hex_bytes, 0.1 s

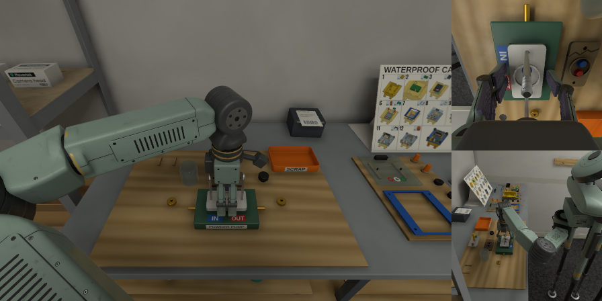R 2 430 345, 0 100 0, 0 0 100, 68. Base. Head 0 39. Camera 1358, 0 63 78, 100 0 0

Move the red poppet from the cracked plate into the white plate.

80080079A800800800C33800800800800800
